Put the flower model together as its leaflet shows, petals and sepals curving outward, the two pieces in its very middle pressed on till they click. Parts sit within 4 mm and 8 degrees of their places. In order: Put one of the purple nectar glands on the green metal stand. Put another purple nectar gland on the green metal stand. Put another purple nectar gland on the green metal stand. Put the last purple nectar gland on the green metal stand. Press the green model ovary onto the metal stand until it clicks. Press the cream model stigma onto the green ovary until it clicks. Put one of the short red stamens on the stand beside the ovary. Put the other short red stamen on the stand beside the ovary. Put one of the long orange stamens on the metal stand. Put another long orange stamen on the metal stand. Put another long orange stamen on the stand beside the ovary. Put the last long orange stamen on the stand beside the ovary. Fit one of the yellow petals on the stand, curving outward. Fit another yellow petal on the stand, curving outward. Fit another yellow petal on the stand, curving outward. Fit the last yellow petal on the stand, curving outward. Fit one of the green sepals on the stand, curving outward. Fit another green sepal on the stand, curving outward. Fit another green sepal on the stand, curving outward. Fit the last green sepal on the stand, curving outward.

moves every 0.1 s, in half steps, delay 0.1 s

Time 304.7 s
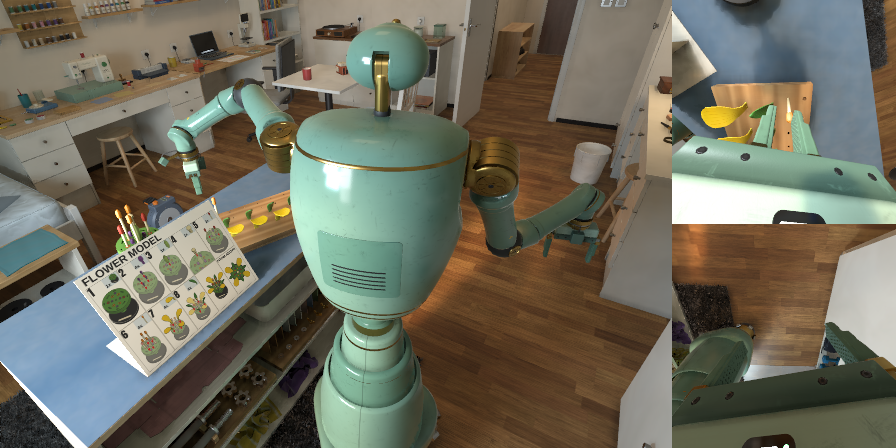C535 R671714497501600500595499469110e602671473 L369676566500600500470500595023e428591556

L514544528
L499532514
L496520509
hold
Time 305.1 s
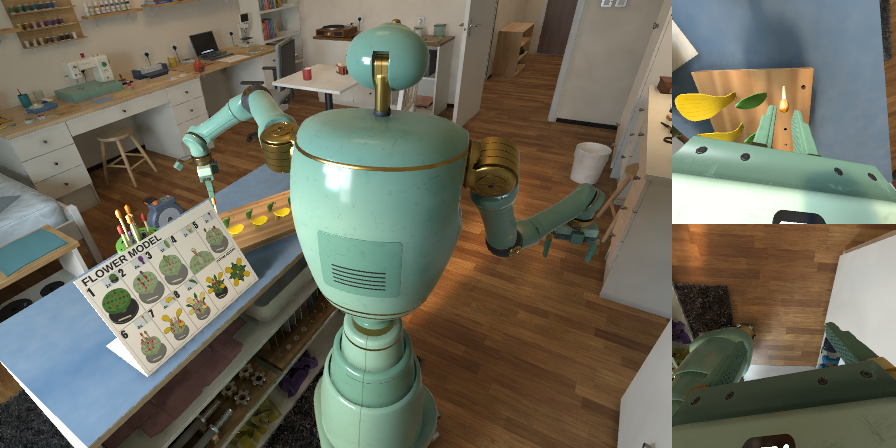C535 R671714497501600500595499469110e602671473 L375684572500600500470500595023e431597558

hold
hold
L496520507
L496532507
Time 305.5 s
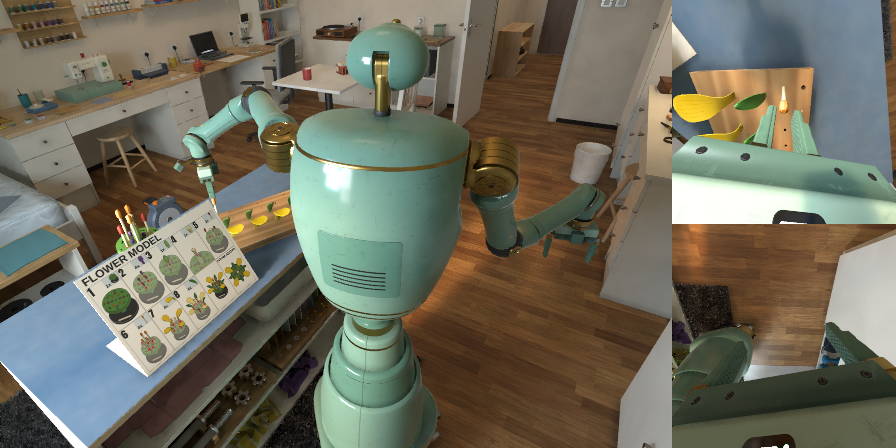C535 R671714497501600500595499469110e602671473 L375685572501600500470500595023e431597558

L496540507
L496536509
L496528509
L496518509500500500477
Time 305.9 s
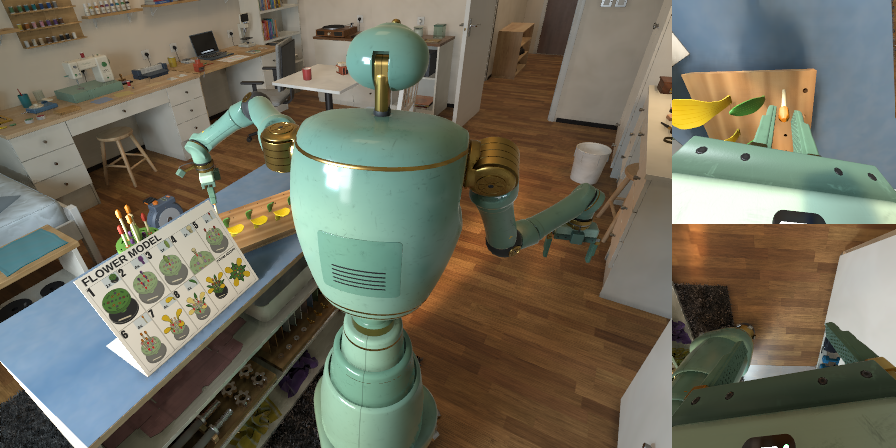C535 R671714497501600500595499469110e602671473 L375691572501600500470500595023e430601558

hold
hold
hold
L496504507
L496492507e521450507
